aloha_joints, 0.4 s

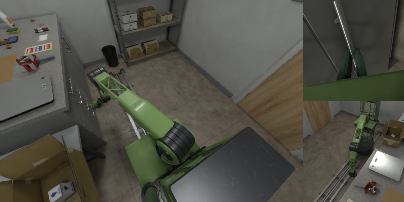R joints -17 91 73 98 56 -71, 897 457 375, 3 86 -50, -2 -50 -86, 12. Torso joints 599. Base. Camera 2 160 1508, 48 -28 -83, -50 -87 0
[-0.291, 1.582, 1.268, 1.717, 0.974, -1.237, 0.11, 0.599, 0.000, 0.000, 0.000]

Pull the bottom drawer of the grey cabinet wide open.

[-0.216, 1.568, 1.328, 1.674, 1.002, -1.292, 0.00, 0.600, 0.000, 0.000, -0.001]
